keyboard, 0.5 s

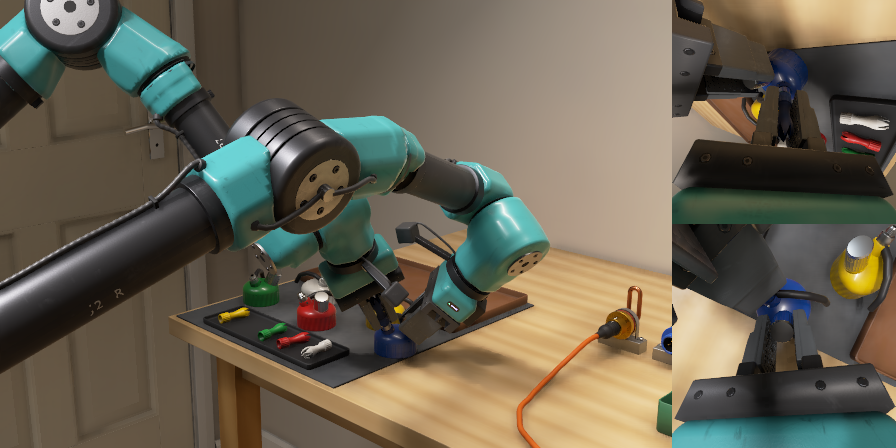R 106 467 1194, -61 73 32, 22 -23 95, 21. L 55 445 1184, 34 88 34, -89 42 -19, 14. Camera 1366, 0 26 97, 100 1 0

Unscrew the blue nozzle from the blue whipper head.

R> x21 L> q1 z10
